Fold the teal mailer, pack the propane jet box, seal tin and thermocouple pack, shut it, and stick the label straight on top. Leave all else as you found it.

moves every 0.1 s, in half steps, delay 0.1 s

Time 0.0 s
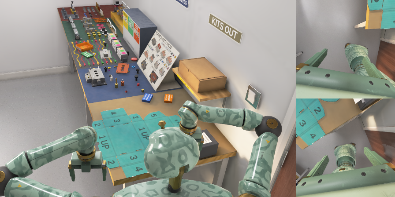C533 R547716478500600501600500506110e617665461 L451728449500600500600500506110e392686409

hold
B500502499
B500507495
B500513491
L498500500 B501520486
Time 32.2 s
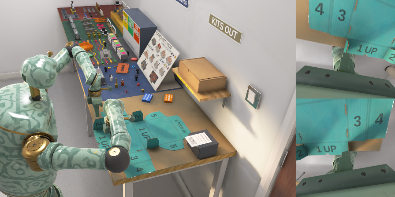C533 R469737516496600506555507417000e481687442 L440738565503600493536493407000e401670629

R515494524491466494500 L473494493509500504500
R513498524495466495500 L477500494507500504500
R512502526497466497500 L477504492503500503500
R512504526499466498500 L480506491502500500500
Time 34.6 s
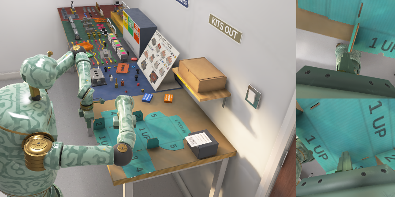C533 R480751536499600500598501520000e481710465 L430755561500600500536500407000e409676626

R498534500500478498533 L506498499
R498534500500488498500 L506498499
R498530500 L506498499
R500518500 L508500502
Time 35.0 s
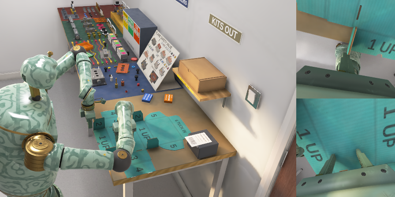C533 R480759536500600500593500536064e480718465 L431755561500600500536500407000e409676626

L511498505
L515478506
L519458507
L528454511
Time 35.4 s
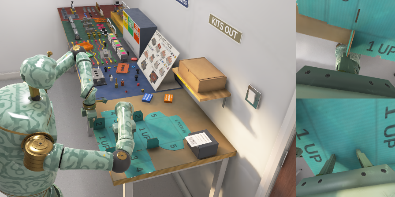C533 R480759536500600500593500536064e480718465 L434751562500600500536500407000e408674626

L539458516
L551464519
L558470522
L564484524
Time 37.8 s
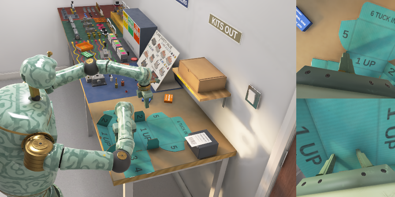C533 R480759536500600500594500535064e480718465 L508738590513599505535500406000e431685604

hold
L511534498500504500500
L515566496500508500500
L506574493
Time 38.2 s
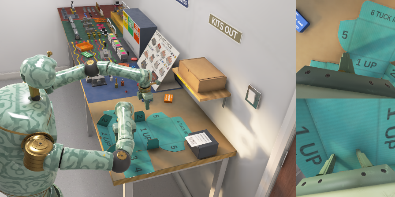C533 R480759536500600500594500535064e480718465 L509743590513599505533500406000e431686604

L491562494
L486536497
L486508497
L483482494
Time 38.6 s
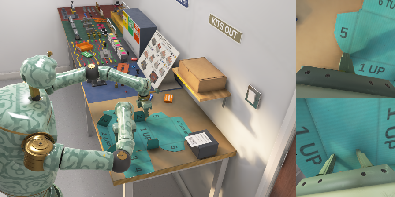C533 R480759536500600500594500535064e480718465 L508753589514599505532500405000e431693605

L478464490
L474456490
L466460488
L452464486e473460526
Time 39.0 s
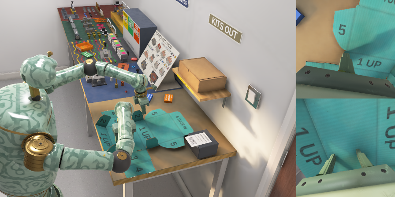C533 R480759536500600500593500536064e480718465 L503746587514599505532500405000e428688609

L443470482
L437482479
L439496479
L448510483
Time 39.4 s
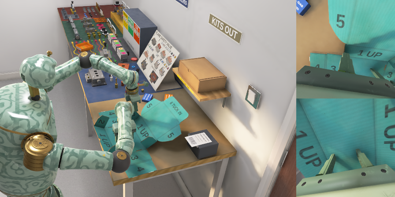C533 R480759536500600500593500537064e480718465 L491740583515599505532500405000e422680616

L460522488
L465528490
L469532492
L482534498
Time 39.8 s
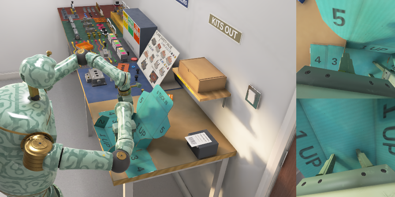C533 R480759536500600500593499537064e480718465 L481741579514599505532500405000e417678620

L497532503
L503532505
hold
hold
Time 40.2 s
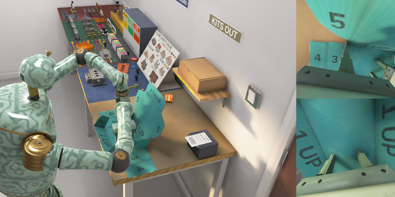C533 R480759536501600501593499537064e480718465 L479741579514599504532500405000e416678621

hold
L495530503500490502500
L484532498500484502500
L480530497500488500500
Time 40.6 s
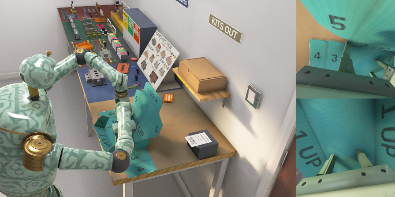C533 R480759536500600501593499536064e480718465 L477742578513599505537500407000e416677621

R500510500 L484524498500494500500
R500472498500500502500 L491518502
R499428494500496500500
R495402486500496498500e513428491
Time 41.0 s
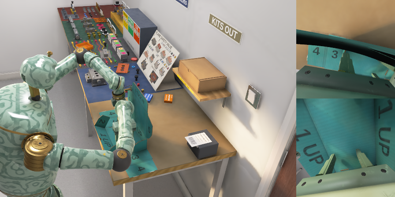C533 R480752536500600501592500538064e481712465 L474744577513599506539500408000e415677622

R488408474501496496500 L501508502
R478426454504498491500
R473444432506500485500
R480468413506500483500
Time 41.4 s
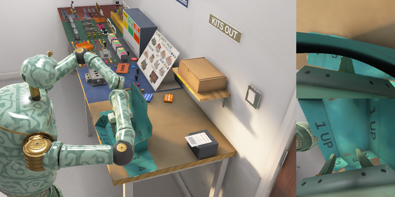C533 R476734526508600504591491540064e483699455 L474744577513599505539500408000e415677622

R491488409506500485500e492496405
R498498442504502491500e492506440
R498500481
hold
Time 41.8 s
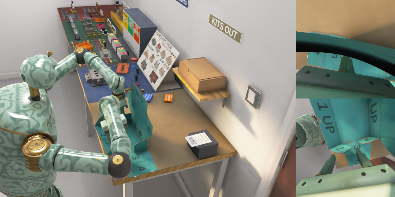C533 R475732513516598508590482539064e482698441 L474744577513599506539500408000e415677622

R500502500498500501500
hold
hold
R496512501501500494500 L501514502
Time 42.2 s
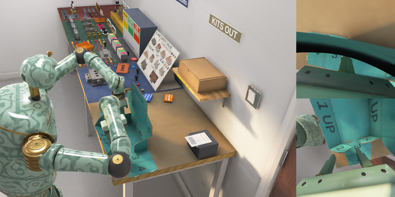C533 R475733513516599507591483539064e482698441 L474744577513599506539500408000e415677622

R490524500504498491500 L501520504
R486534497504498493500
R488534497503500495500
R507518504500502500500
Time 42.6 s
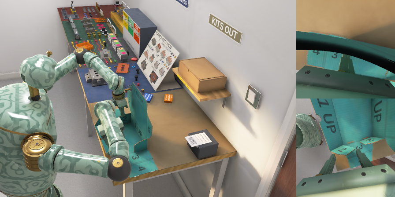C533 R472739512522597510589476539064e481703440 L474744577514599506539500408000e415678622

R528500513496500507500
R541494518495500513500
R546494521494500515500e503506521
R552502523492500515500e504510528
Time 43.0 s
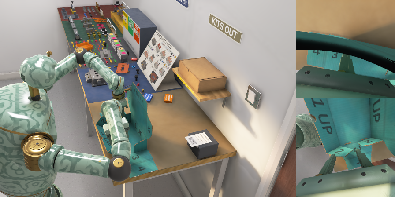C533 R478738515515599507591484539064e482703442 L474744577514599506539500408000e415678622

R556510524492500515500e505512532
R556520524494500515500
R552528523494500515500
R533528516496500507500
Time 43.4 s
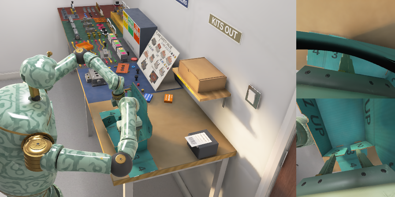C533 R491741521500600501592500540064e483706451 L475744577514599506539500408000e415678622

R513522507
hold
hold
L498482508
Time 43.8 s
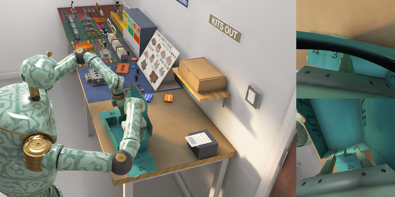C533 R492743521499600500592501540063e483707452 L475744577514599506539500408000e415678622

L491452518499500506500
R498512500 L477456546496500507500
L462486573495498513500
L455506584494498515500
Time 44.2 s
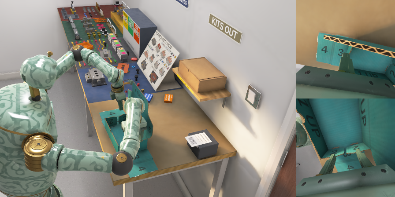C533 R493743521500600500592500540064e483707452 L469738587508600503540500408000e407675627

L454514581495500513500
L455528576498500510500
L456542570499500506500
L459552566499500504500
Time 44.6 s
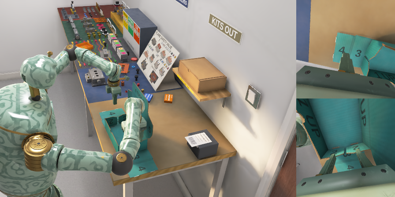C533 R493743521500600500592500540064e483707452 L460742602501600500540500408000e398679634

L461560560
L471558544
L478550530
L490542516
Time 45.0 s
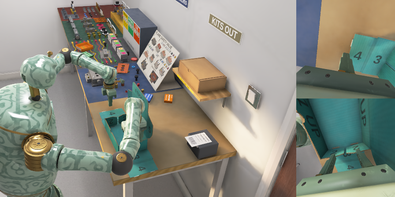C533 R493743521500600500592500540064e483707452 L452756614500600500540500408000e386689642

L497536503
L500520498
L500506498
hold
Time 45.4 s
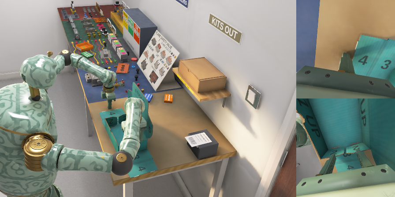C533 R493743521500600500592500540064e483707452 L451760615500600500540500408000e386691642

hold
L506502483
L511500470
L510498476
L506494491
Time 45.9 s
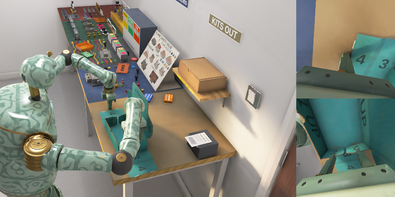C533 R493743522500600500592500540064e483707452 L453760611500600500540500408000e389691641

L503478495
L504460491
L508452483
L510450476e509464490
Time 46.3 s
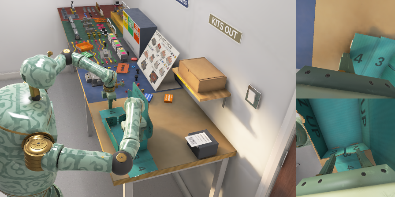C533 R493743522500600500592500540064e483707452 L453755610500600501540501408000e390687640

L515452464e518466486
L515460463
L504484491
L492508523
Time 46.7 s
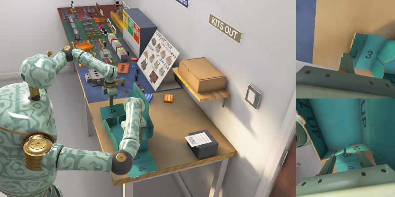C533 R492743522500600500592500540064e482707452 L455746605500600501540501408000e392682638

L488532532497500497500
L490548526495500497500
L490554522494500499500
L493550519492500498500
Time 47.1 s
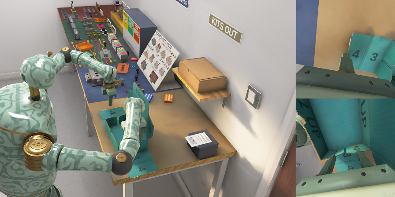C533 R492743522500600500592500540064e482707452 L453752610501600498540498408000e388687641

L499530504489500495500
L505506489485500492500
L508488483478500490500
L508476483472500489500
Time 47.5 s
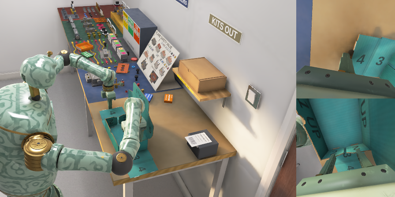C533 R493743522500600500592500540064e482707452 L453759611505599490539489409000e384692643

L510468478472500487500
L512464468472500487500
L517468457476500490500
L520474449481500493500
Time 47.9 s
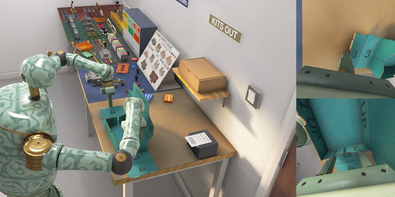C533 R492743522500600500592499540064e483707452 L454752607514594470538467414000e378694644

L524474442487500495500
L524474444492500498500
L515482464
hold
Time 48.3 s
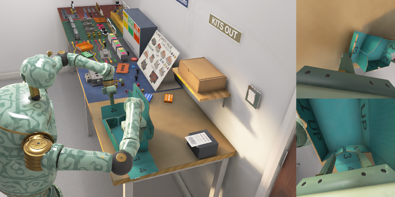C533 R492743522500600500592500540064e482707452 L459746595517590460536457418000e383693643

hold
hold
R503518488 L500504500498502500540
R507522481 L500506498497502497540
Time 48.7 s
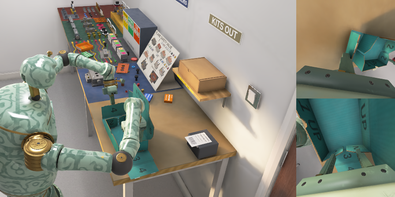C533 R492743522500600501592500540063e482707452 L460746595518590460536456418000e383693643

R506522483 L509492480497500497540e507492498
L518478459496500499540
L524476442494500499540
L529482433492500498540
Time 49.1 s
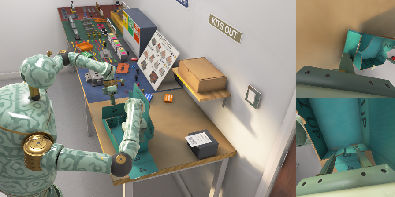C533 R493743520501600501592499540063e482708450 L462743590519588457535453419012e387691642

L531494429494500499538
L531504429
L526512443
R499522496 L520516453
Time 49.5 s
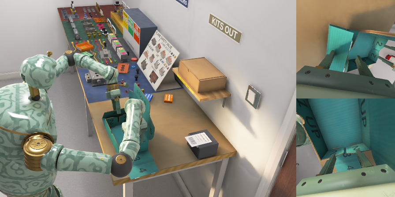C533 R493743520501600501592499540064e482708450 L468742575520587455535450420066e398690637

L518518461
L518526461500500500500
L511532480507500504500e529494480
L500540498518500509500e527488480
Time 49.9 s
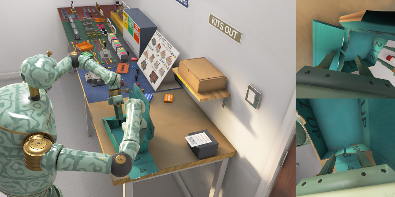C533 R493743520501600501592499540063e482707450 L471745568520588456535452420066e403690634

L495536511526500510500e528484478
L494532517532500514500e531476473
L496522517534500514500
L496514516534500514500
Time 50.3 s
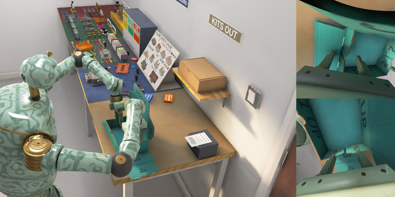C533 R493743519501600501592499540063e482708450 L470753569512596473538471412065e410686629

L497506512534500514500
L498502508530500511500
L499500504519500507500
hold
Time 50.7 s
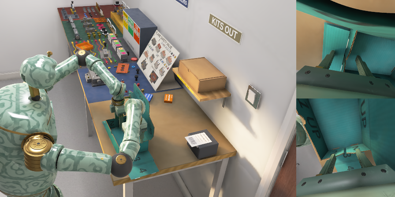C533 R493743519500600501592499540063e482708450 L469754572501600499540499408065e418678618

hold
hold
L502456499498500500540
L504414501496500499540
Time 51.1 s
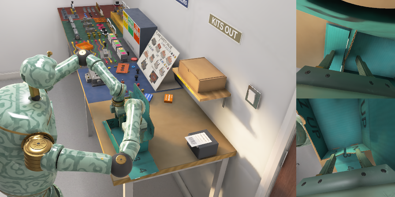C533 R493743519501600501592499540063e482707450 L469753572500600500540500408066e418676618

L500408510489500495530
L493426519479500493500
L488452532472500489500
L486474542468500486500
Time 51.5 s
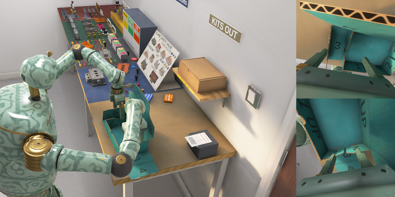C533 R493743519501600501592499540063e482708450 L469736574504600492539491409110e411671623

L485484546468500486500
L483486543470500489500
L490490526481500493500
hold
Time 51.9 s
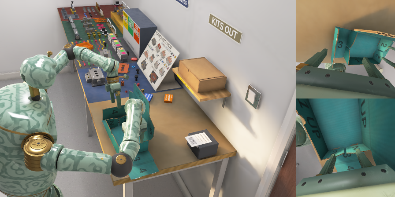C533 R493743519501600501592499540063e482708450 L464731584514594468537465414110e394680636

hold
hold
hold
hold
L504502499
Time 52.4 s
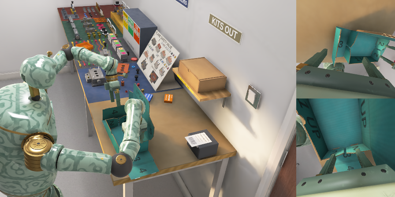C533 R493743519501600501592499540063e482707450 L464731585515593466537463415110e393681637

hold
L504502499
hold
hold
hold
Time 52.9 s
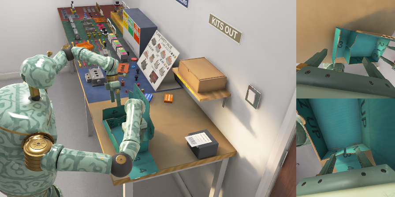C533 R493743519501600501592499540063e482707450 L465731585515593466537463415110e393681637

R498522501 L500516500487500495500
R495522505 L500530500476500490500
R494522509 L501534502472500489500
R494522509 L502536500472500489500
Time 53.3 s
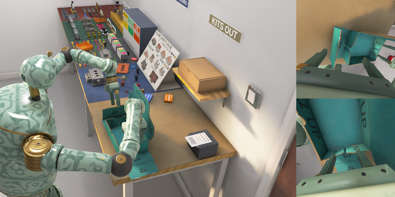C533 R493743520501600500592499540063e483707451 L464736584521586453534449421110e388688641

R495522505 L502536500472500489500
L502540499474500490500
L504550493480498491500
L508552483485498492500e498530501
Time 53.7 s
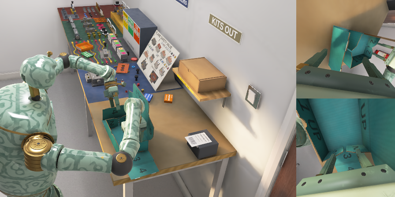C533 R493743521501600500592499540063e483707452 L465744584526575439530433432110e384696643

L513534472493500496500
L517510465
L516494467
L511482478
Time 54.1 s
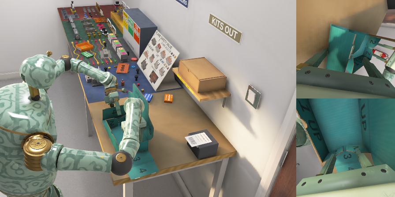C533 R493743521501600500592499540063e483707452 L467749579528572436529430434110e386700643

R498520500 L509470482
L509468482
L512470476502500500500
L513476470507500504500
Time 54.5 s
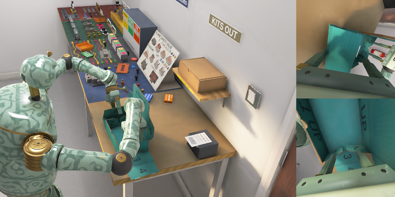C533 R493743521501600500592499540063e483707452 L469743574528572437529431434110e390697641

L517480463517500508500
L519484455526500510500
L522488450526500510500
L522492450520500509500e561450453
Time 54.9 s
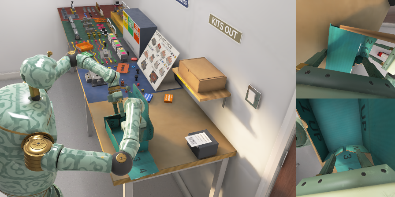C533 R493743521501600500592499540063e483707452 L472739567523582448533443425110e398690637

L516494469513500505500e536470470
L507496489e513492489
Le500500500
hold
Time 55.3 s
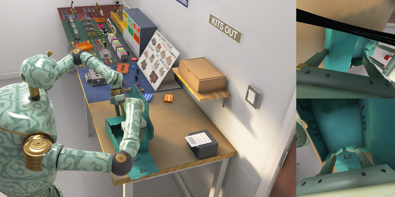C533 R493743521501600500592499540063e482707452 L474739562520587455535450420110e407683630

hold
L493512521498500500496
L486520540
L491516529500502500496
